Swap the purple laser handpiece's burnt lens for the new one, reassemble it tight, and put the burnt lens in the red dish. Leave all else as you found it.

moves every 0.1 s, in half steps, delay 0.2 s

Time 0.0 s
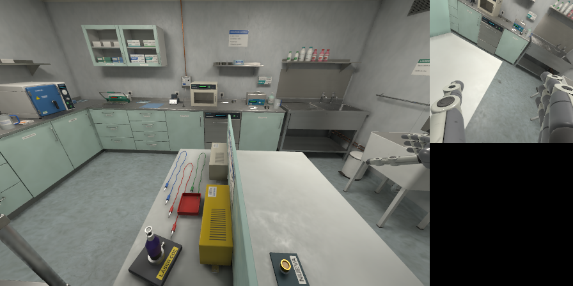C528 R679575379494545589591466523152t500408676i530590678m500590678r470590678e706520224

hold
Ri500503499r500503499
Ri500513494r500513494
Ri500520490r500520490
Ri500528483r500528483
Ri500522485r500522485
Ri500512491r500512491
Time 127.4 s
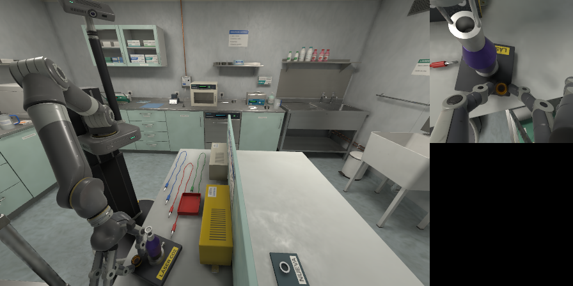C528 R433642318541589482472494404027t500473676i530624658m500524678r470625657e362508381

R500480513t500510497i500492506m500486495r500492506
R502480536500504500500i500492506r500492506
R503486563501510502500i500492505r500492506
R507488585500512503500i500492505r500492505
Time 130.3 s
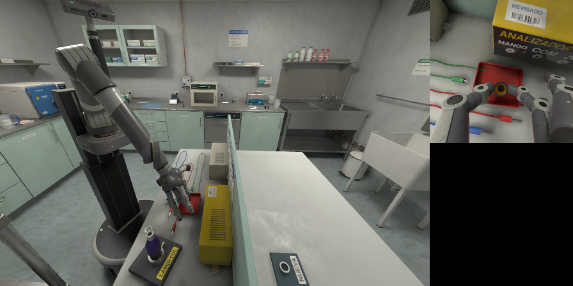C528 R466640380545589498509494401024t500474675i530594676m500521678r470595676e381497400

R500522500
R498518501t500507498m500490497
R500508500t500502499m500496499
Rt500499500m500501500
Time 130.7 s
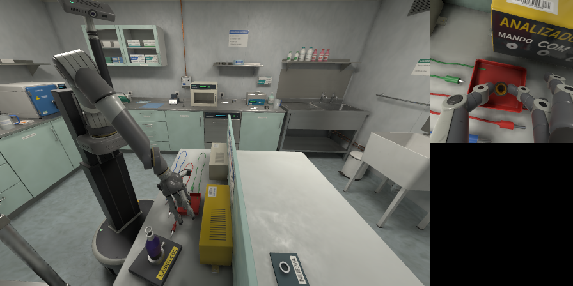C528 R467645380546589499509494401024t500474675i530594676m500521678r470595676e381502395

Rt500498500m500502500
Rt500497500m500503500
hold
Rt500498500
Rt500499500i500514493m500503500r500513493
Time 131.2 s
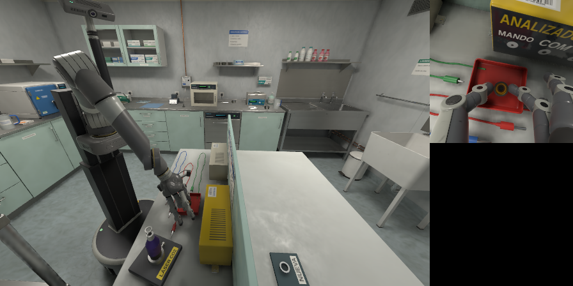C528 R467646380546589499509494401030t500471675i530594676m500524678r470595676e381503395

Ri500520489r500520489
Ri500520488
Ri500516489r500514490
Ri500512491r500512491
hold
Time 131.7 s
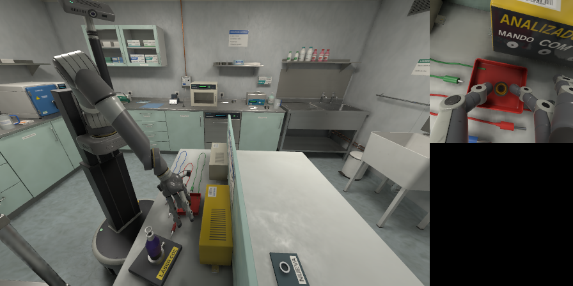C528 R467646380546589499509494401034t500470676i530612667m500527678r470612667e381503395

R500498500t500499500i500504496m500501500r500506495
R500482500
R498460501t500496500m500504500
R496438501500498497500t500488500m500512500r500503497
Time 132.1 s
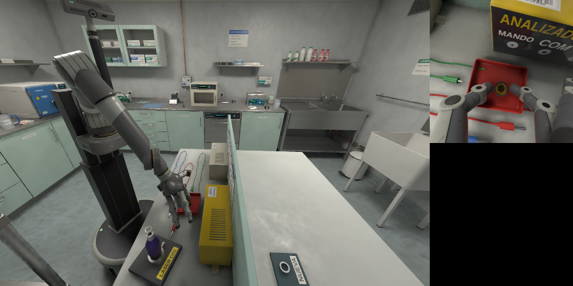C528 R467646380546589499509494401034t500470676i530623658m500528678r470624658e381503395

R492422499502498493500t500480500m500520500
R485414496506498488500t500481500i500501500m500518500
R479414496508498484500m500512500
R474418495509496483500e406474489
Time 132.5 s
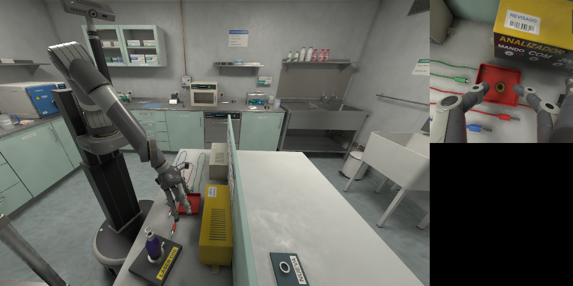C528 R466636380547588499510494401048t500464676i530624657m500535678r470622660e375495399

R471426495508496481500e411480492
R474446495506496485500e420492488
R475468497506496488500e435504481
R482496496e457516473
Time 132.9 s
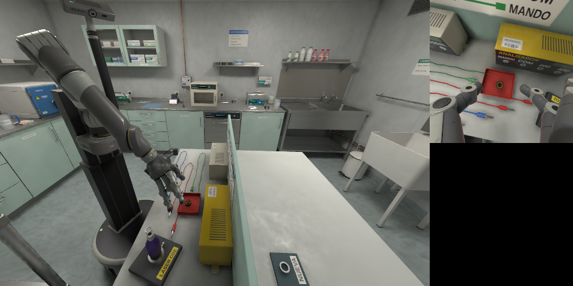C528 R461616379558581505511498401078t500448676i530625657m500550678r470622659e356488398

R490518497504500495500e475524467
R497518500
hold
hold
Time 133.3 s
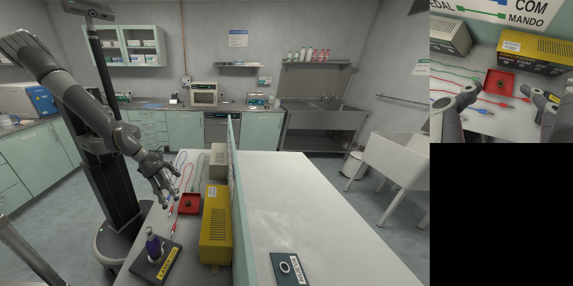C528 R457613379563577508512500401079t500448676i530625657m500550678r470622659e346490393

hold
hold
hold
hold
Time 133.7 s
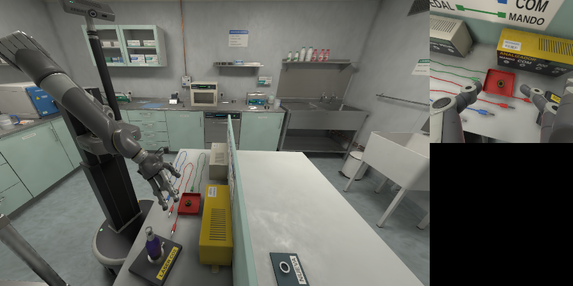C528 R457614379563577508512500401079t500448676i530625657m500550678r470622659e345491392

hold
hold
hold
hold
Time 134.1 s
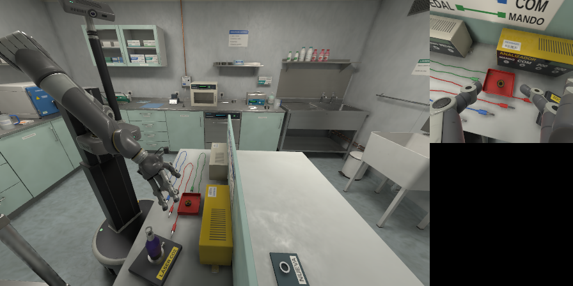C528 R457614379563577508512500401079t500448676i530625657m500550678r470622659e345491392

hold
hold
hold
hold
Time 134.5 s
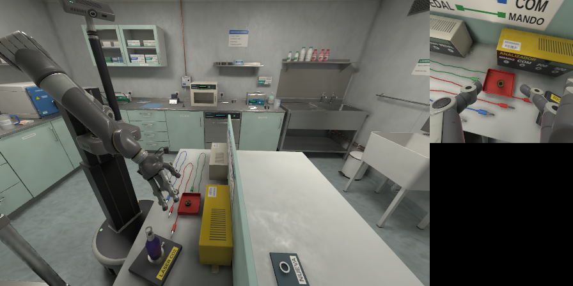C528 R457614379563577508512500401079t500448676i530625657m500550678r470622659e345491393

done
